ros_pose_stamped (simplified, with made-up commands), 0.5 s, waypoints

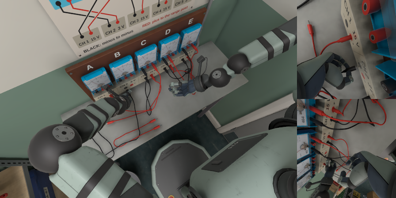R 421 -46 174, 51 86 -4, 2 -6 -100, 11, tips 14 23 90, 14 57 91, 5 36 62, -8 34 55. L 544 90 56, 51 -75 -42, 9 -44 90, 2, tips 12 -28 91, 17 -46 93, 6 -38 52, -9 -36 47. Base. Camera 222 179 762, 32 -20 -93, -55 -84 -1
right_pose: {position: {x: 0.4209, y: -0.0458, z: 0.1737}, orientation: {x: -0.700, y: 0.175, z: -0.202, w: 0.662}}
right_gripper: {position: 0.0114}
right_thumb: {thumb_x: 0.0138, thumb_y: 0.0225, thumb_z: 0.0901}
right_index: {index_x: 0.0143, index_y: 0.0567, index_z: 0.0914}
right_middle: {middle_x: 0.0051, middle_y: 0.0365, middle_z: 0.0623}
right_ring: {ring_x: -0.0082, ring_y: 0.0338, ring_z: 0.0553}
left_pose: {position: {x: 0.5438, y: 0.0899, z: 0.0562}, orientation: {x: 0.822, y: 0.177, z: 0.204, w: 0.501}}
left_gripper: {position: 0.0019}
left_thumb: {thumb_x: 0.0124, thumb_y: -0.0276, thumb_z: 0.0911}
left_index: {index_x: 0.0166, index_y: -0.0463, index_z: 0.0930}
left_middle: {middle_x: 0.0058, middle_y: -0.0379, middle_z: 0.0522}
left_ring: {ring_x: -0.0085, ring_y: -0.0364, ring_z: 0.0470}
base: {forward: 0.0000, left: 0.0000, turn_left: 0.000}

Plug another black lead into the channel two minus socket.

right_pose: {position: {x: 0.4226, y: -0.0463, z: 0.1728}, orientation: {x: -0.700, y: 0.176, z: -0.201, w: 0.662}}
right_gripper: {position: 0.0113}
right_thumb: {thumb_x: 0.0132, thumb_y: 0.0223, thumb_z: 0.0900}
right_index: {index_x: 0.0142, index_y: 0.0560, index_z: 0.0914}
right_middle: {middle_x: 0.0051, middle_y: 0.0359, middle_z: 0.0614}
right_ring: {ring_x: -0.0083, ring_y: 0.0340, ring_z: 0.0542}
left_pose: {position: {x: 0.5498, y: 0.0902, z: 0.0575}, orientation: {x: 0.824, y: 0.180, z: 0.214, w: 0.492}}
left_gripper: {position: 0.0009}
left_thumb: {thumb_x: 0.0184, thumb_y: -0.0468, thumb_z: 0.0800}
left_index: {index_x: 0.0198, index_y: -0.0284, index_z: 0.0789}
left_middle: {middle_x: 0.0057, middle_y: -0.0373, middle_z: 0.0530}
left_ring: {ring_x: -0.0085, ring_y: -0.0364, ring_z: 0.0471}
base: {forward: 0.0002, left: 0.0000, turn_left: 0.000}
